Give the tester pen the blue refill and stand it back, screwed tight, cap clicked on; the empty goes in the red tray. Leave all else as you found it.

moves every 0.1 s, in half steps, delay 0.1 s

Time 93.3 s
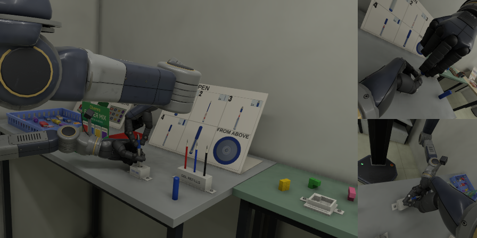C513 R474571473508600500401508492001t517538624i524555626m506553625r490543556l478542551e498520404 L477585471580526445443500418000t517458622i518451623m506455563r490457556l478458551e354584439

R496500498500502498500t500499500i500501500m500501500
R496500498500504498500t500498500i500503500m500503500
R496500498502524498500t500497500i500504500m500503500e519498483
R496500498504566498500t499495500i500506500m500506500r500499502l500499501
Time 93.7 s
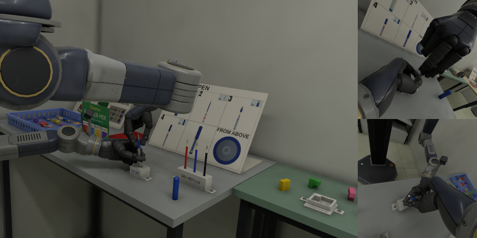C513 R474571473508600500401508493005t517536624i525557626m506555625r490543556l478542551e498520404 L477585471580526445443500418000t517458622i518451623m506455563r490457556l478458551e354584439

R498500498508596498500t499496500i499504499m500507500r500498504e561508416
R496498498510606499500t499499500m501507500r500499503l501498505
R492496500512602499500t499500500m501503500r500499506l501499504e543486423
R490496501512590499500t499500500m501500500e531474442
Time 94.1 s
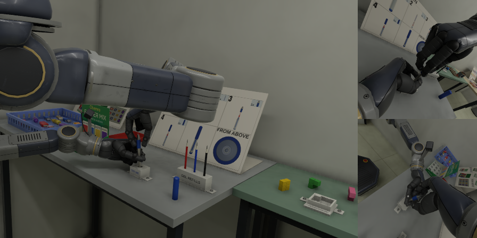C513 R475571473509600498415509551015t516532624i524562625m506562625r490541559l478540553e509521388 L477585471580526445443500418000t517458621i518451623m506455563r490457556l478458551e354584439

R492498500510580501500m500498500r500500504l500500502e520464461
R492498500508576502500r500500502e509466479
R492498500508576500500r500500502l500500502e504476494 Le498498496
R492498500508576500500
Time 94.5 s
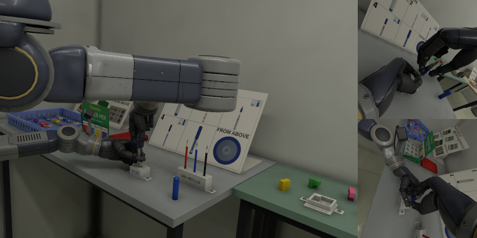C513 R475571473509600499468503595015t516532624i524562625m506562625r490541564l478540557e514512380 L477585471579526445443500418000t517458622i518451623m506455563r490457556l478458551e354584439

R492500500506578500500l500500502
R494500502508582500500
R494498504510588499500e473500556
R492498502510598499500
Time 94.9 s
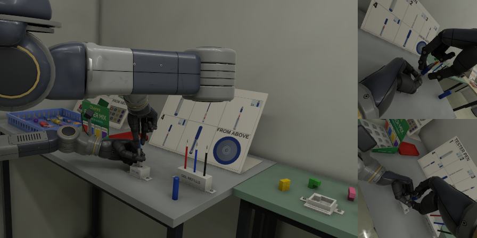C513 R474571472508600500527497596015t516532624i524562625m506562625r490541565l478539559e510511387 L477585471580526445443500418000t517458622i518451623m506455563r490457556l478458551e354584439

R492498502508606500500e447510585
R494500502508608500500e435514588
R494498502508608498500
R494500502508610498500e422518577
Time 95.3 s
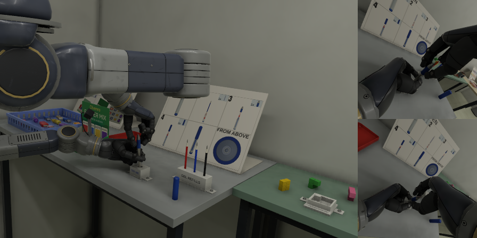C513 R474571473508600502587492549015t516532624i524562625m506562625r490541565l478540559e498514405 L477585471580526445443500418000t517458622i518451623m506455563r490457556l478458551e354584439

R494502500506610500500e420486571
R494500498508608500500e418458561
R494498500508608498500e417454551
R494496502510608497500e422478541
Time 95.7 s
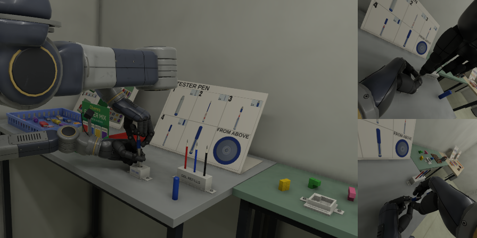C513 R474571473509600501595491469015t516532624i524562625m506562625r490541565l478540559e480508418 L477585471580526445443500418000t517458622i518451623m506455563r490457556l478458551e354584439

R494496504510598499500e432496532
R496498502504558500500
hold
R496500498500502500500
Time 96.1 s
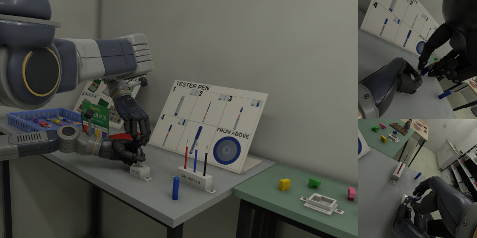C513 R474571473510600500564494423015t516532624i524562625m506562625r490541565l478540559e471508423 L477585471579526445443500418000t517458622i518451623m506455563r490457556l478458551e354584439

hold
R494498500
hold
hold
Re494492502
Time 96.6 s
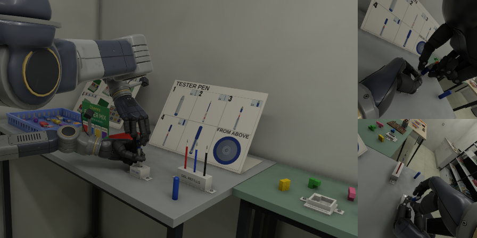C513 R474571473510600500563494423015t516532624i524562625m506562625r490541565l478540559e471508423 L477585471580526445443500418000t517458622i518451623m506455563r490457556l478458551e354584439

hold
hold
hold
Rt499504500i500496500m500495500
R494498500500498500500
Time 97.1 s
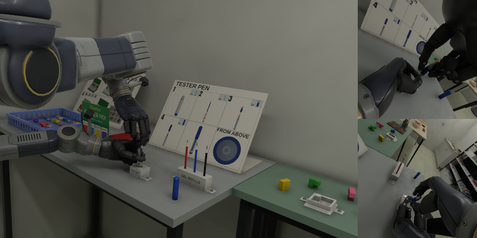C513 R474571473510600500563494423015t515532624i524562625m506562625r490541565l478540559e471507423 L477585471580526445443500418000t517458622i518451623m506455563r490457556l478458551e354584439

Rt500504500i500496500m500495500
R494498500500498500500i500496500m500495500
Rt500499500i500496500m500495500
R496498502500492498500i500495500m500500499
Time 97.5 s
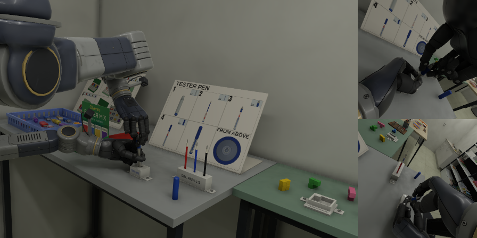C513 R474571473509600500564494424006t515534625i524556625m507556626r490541565l478540559e471506423 L477585471580526445443500418000t517458621i518451623m506455563r490457556l478458551e354584439

R494498502496454498500i500495500m500501499
R494498500492414500500t500507498i499498499m499495498
R494500500490396501500t501513496i498496497m499491497r500500497l501500498e552454467
R494500500490392499500t502518494i498493496m499489496
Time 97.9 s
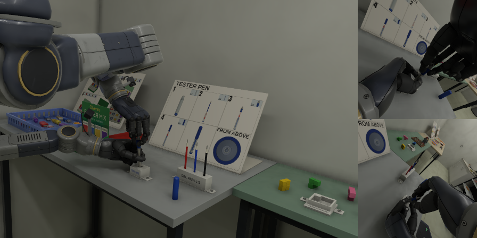C513 R474571473509600501591492458004t515535624i524554626m506555625r490541565l478540559e477503420 L477585471580526445443500418000t517458621i518451623m506455563r490457556l478458551e354584439

R494498500490392499500m500492496r500500497l501501497e557454452
R494498498490394501500t501516494m500492496r500500497
R496498498490394499500t500516494l500500498e562462436
R496498500490394499500r500500497l500500498
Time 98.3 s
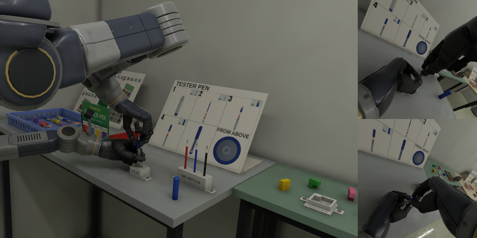C513 R474571473509600501588492547002t516537624i524554625m506554625r490541561l479540556e492491406 L477585471580526445443500418000t517458622i518451623m506455563r490457556l478458551e354584439

R496498500488394501500e561476422
R496498498488396501500r500501497l500501498e555482423
R496498498492408500500
R496500500494422500500t499514495r500501498l500501498e527488450
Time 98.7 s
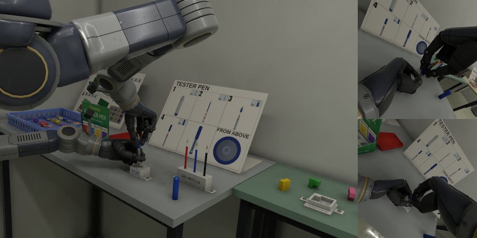C513 R474571473509600500530497595002t517538624i524555625m506554625r490541558l478541553e504487390 L477585471580526445443500418000t517458622i518451623m506455563r490457556l478458551e354584439

R496500500492430500500
R494500500492438502500
R496500500494442502500t498513495m499491495r499501499l500500499
R496500500494442502500
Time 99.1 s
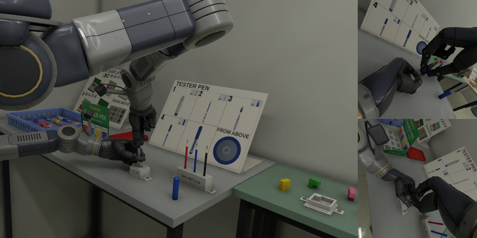C513 R474571473510600500481502598002t516538623i524555625m506554625r490542557l478542552e508488384 L477585471580526445443500418000t517458622i518451623m506455563r490457556l478458551e354584439

R494498502494440500500e533598482
R494498502492436500500e526626492
R496498502492430502500t498510497i498493498m500493497r500501499e508628506
R496498502492420500500t498509497i498494498e486608533
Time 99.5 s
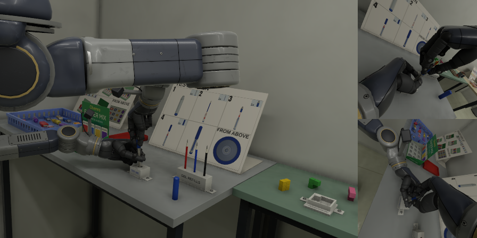C513 R474571473509600500444505582001t515538623i524555625m505553625r490543556l478542551e513505381 L477585471580526445443500418000t517458622i518451623m506455563r490457556l478458551e354584439

R496498502490406499500t499511496i498493497
R496500502488396499500t499513495i498491496m500492496
R496500502490392499500t499514495
R494498500492408500500t499508497i499495498m500495497
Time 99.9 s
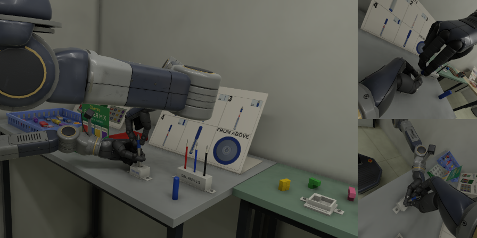C513 R475571473509600500403509525001t515538624i524555625m505553625r490543556l478542551e507520393 L477585471580526445443500418000t517458622i518451623m506455563r490457556l478458551e354584439

R494498500494452500500t500501500i499500500m500499500
Rt500499500i500502500m500501500
Rt500498500i500503500m500503500
R496500500502518498500t500497500i500504500m500504500e515496481
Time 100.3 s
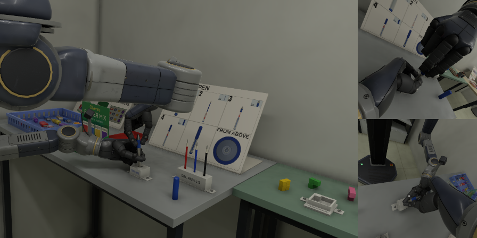C513 R474571473508600500401508493005t515536624i524557625m505555625r490543556l478542551e498519404 L477585471580526445443500418000t517458622i518451623m506455563r490457556l478458551e354584439

R496500500506560498500t500497500i500504500m500503500
R496498498508594498500m500503500
R496498496510604499500m500504500r500498502l500499502e557502410
R494498498512600499500r500498504l501499504
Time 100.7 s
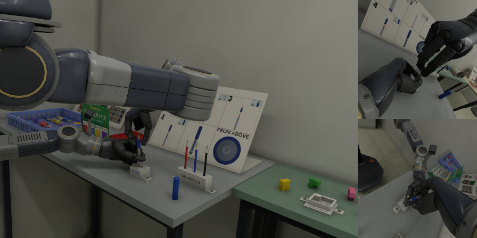C513 R475571473510600499414509550012t515533624i524561625m505560625r490543556l478541551e509520389 L477585471580526446443500418000t517458622i518451623m506455563r490457556l478458551e354584439

R492496502510590499500r500499504
R490496503510582501500r500500502l501499502e518462465
R492498500508578502500m501500500r500499503l500499503e513458479
R492500498508576500500t500499500r500498503l500498503e504474494
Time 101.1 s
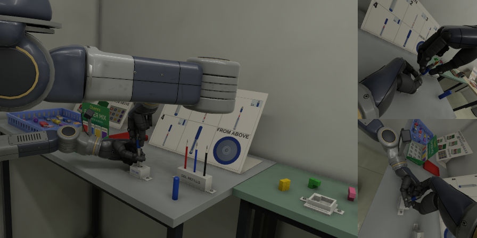C513 R474571473509600500461504592013t515533624i524561625m506561625r490541561l478540555e514513380 L477585471580526445443500418000t517458622i518451623m506455563r490457556l478458551e354585439

R494498500508574500500r500498503
R492498502508578500500r500500502l501500502
R494500502508584500500m500501500r500500502
R492498504508588500500e475496554
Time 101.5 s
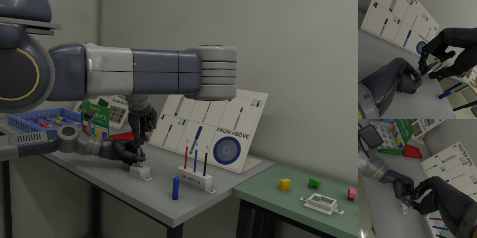C513 R474571472509600500510499599014t515532624i524561625m506561625r490540564l479539558e513510382 L477585471580526445443500418000t517458622i518451623m506455563r490457556l478458551e354585439

R494498502508596500500r500500502l500500501e464504570
R494498502510604499500e447508583
R494500502510608499500
R494500502508610500500
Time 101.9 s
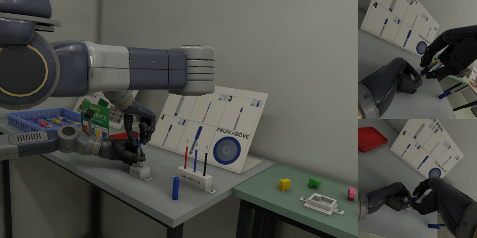C513 R474571473508600502574493567015t515532624i524561625m506562625r490540566l479539559e505510396 L477585471580526445443500418000t518458622i518451623m506455563r490457556l478458551e354584439

R494500502506610500500e424518577
R492502500506608498500e420486571
R492500498508608498500e418464561
R494498500508608500500e417458553
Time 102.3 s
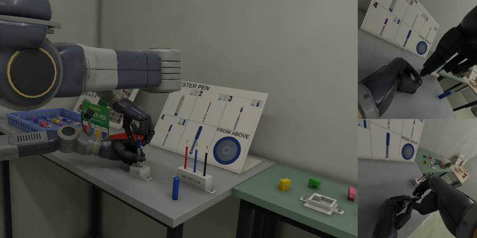C513 R474571473509600501598491481015t515532624i524561625m506562625r490540566l479539559e485510416 L477585471580526445443500418000t517458622i518451623m506455563r490457556l478458551e354584439

R496498502510608499500e421476545
R496496502510600499500e430490534
R494498500506562500500
R494496502502522500500
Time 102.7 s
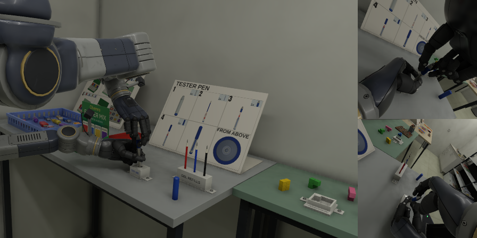C513 R474571473510600501566494425015t515532624i524561625m506562625r490540566l479539559e473507422 L477585471580526445443500418000t518458622i518451623m506455563r490457556l478458551e354584439

hold
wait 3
R496500500
hold
hold
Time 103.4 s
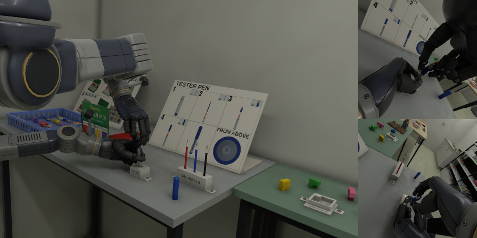C513 R474571473510600501563494423015t515532624i524561625m506562625r490540566l479539559e471507423 L477585471580526445443500418000t517458622i518451623m506455563r490457556l478458551e354585439

hold
Rt500504500i500496500m500495500
R496500498
R496500498498498500500i499496500m500495500
Rt500499500i499495500m500495500
Rm500495500
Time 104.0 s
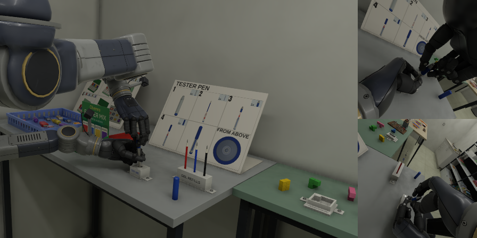C513 R474571473509600500564494423008t515534624i524558625m506557625r490540566l479539559e472507423 L477585471580526445443500418000t517458622i518451623m506455563r490457556l478458551e354585439

R494498500500492500500i500495500m500499499
R494498500496454500500t500502500i500499500m500498499e521476489
R494498502492414500500t501508498i499498499m500496498r500501499l500500499
R494500500492396498500t501512496i499495497m499493497r500500497l501500497e550454469
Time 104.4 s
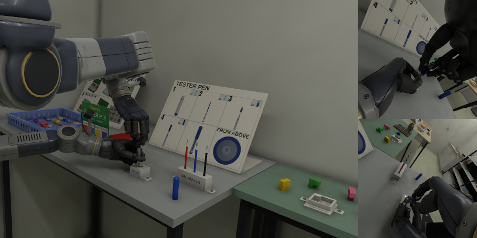C513 R474571473509600500580493441006t515534624i524554626m506555625r490540566l479539559e476503420 L477585471580526445443500418000t517458622i518451623m506455563r490457556l478458551e354584439

R494500500492392498500t501514496i499493497m499492497
R494498498490392499500t500514495m499492496r500500497l501501497e557454452
R494498498488394499500t500515495i498493497r500500497l501501497
R496498498490394501500r500500497e562462436
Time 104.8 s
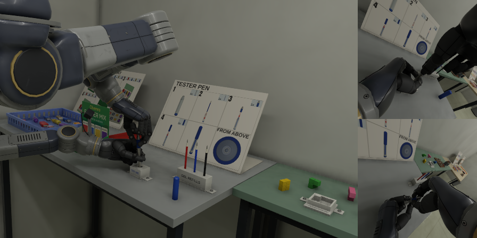C513 R474571473509600501599491509002t516536624i524553625m506553625r490540563l479539556e486495413 L477585471580526445443500418000t518458622i518451623m506455563r490457556l478458551e354584439

R496498498490394501500m500494497r500500497l500500498
R496498498490394501500t499514495r500501497l500500498e561474422
R496498498490396501500
R496498498492408500500e544492431
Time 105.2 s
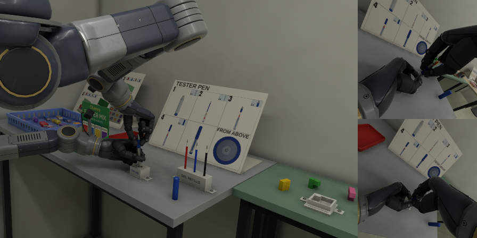C513 R474571473509600500554495584001t516537624i524554625m506553625r490540559l479540553e502487394 L477585471580526445443500418000t517458622i518451623m506455563r490457556l478458551e354584439

R498498498494422500500i498490496r500501498l500501499e525486450
R496500498492430500500
R498500500492436500500
R498500500494442502500t498512496m500491496r499501499l500501499
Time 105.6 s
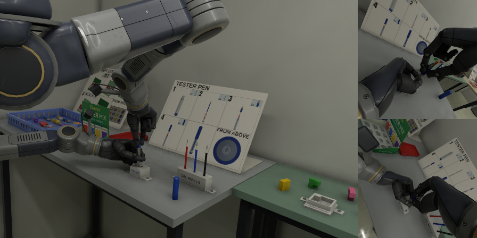C513 R474571473510600500498500600001t516538623i525555625m506554625r490541557l479541552e506486385 L477585471580526445443500418000t517458622i518451623m506455563r490457556l478458551e354584439

R496498500496444502500
R496498502494442500500e533594480
R496498502492434500500e526626492
R496498500492428502500e508632508
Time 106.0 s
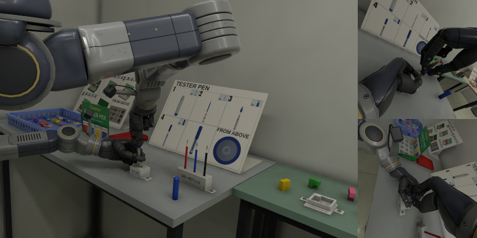C513 R474571473510600500455504589001t516538624i525554625m506553625r490542556l478542551e513504381 L477585471580526446443500418000t517458622i518451623m506455563r490457556l478458551e354584439

R496498500492420500500e486614533
R496500500490408499500
R496500500488396499500
R496500500488392499500
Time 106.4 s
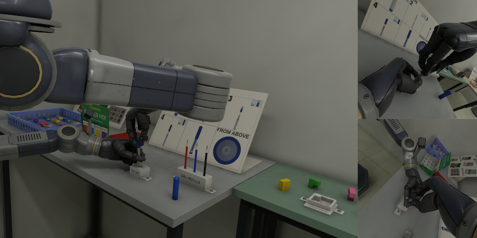C513 R474571473509600500411508544001t516538624i525554625m506553625r490542556l478542551e507520392 L477585471580526445443500418000t517458622i518451623m506455563r490457556l478458551e354584439

R496498500490408501500t499508497i498494498m500494497r500501500
R496498498496452500500t500502500i500499500m500499500r500501500
Rt500499500i500501500m500501500r500499500
Rt500498500i500503500m500503500r500499500
